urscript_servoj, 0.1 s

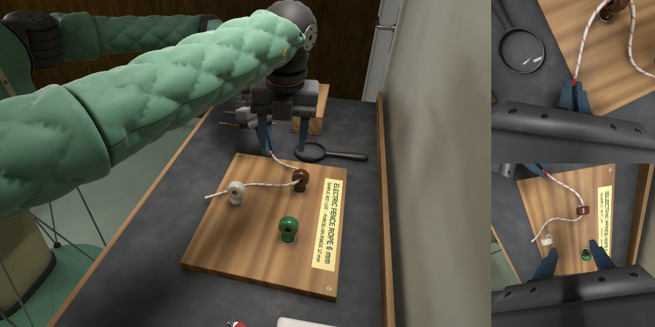R joints 104 26 -93 91 104 -89 150, 815 7 998, 0 7 -100, 100 9 0, 60. L joints 78 53 -76 117 75 -77 26, 754 181 855, 30 -22 -93, -60 -80 0, 6. Torso joints 516. Camera 905 -557 1371, -22 77 -60, 96 27 -2
servoj([1.8109, 0.4519, -1.6258, 1.5849, 1.8104, -1.5505, 2.6102]) # right
rq_move(115) # right
servoj([1.3534, 0.9165, -1.3232, 2.0348, 1.3063, -1.3486, 0.4578]) # left
rq_move(241) # left
set_torso([0.516])

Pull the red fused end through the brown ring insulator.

rq_move(194) # left
